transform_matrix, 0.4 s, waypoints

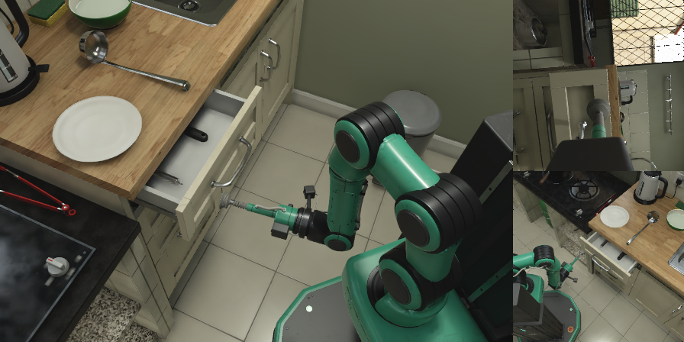R 310 -343 840, 79 -61 0, 0 0 100, 40. Camera 446 185 1715, -22 -54 -81, -94 35 2
matrix: 0.614 -0.003 0.789 0.310 0.789 0.003 -0.614 -0.343 -0.001 1.000 0.004 0.840; gripper: 0.040

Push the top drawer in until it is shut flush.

matrix: 0.614 -0.002 0.789 0.310 0.789 0.003 -0.614 -0.343 -0.001 1.000 0.004 0.793
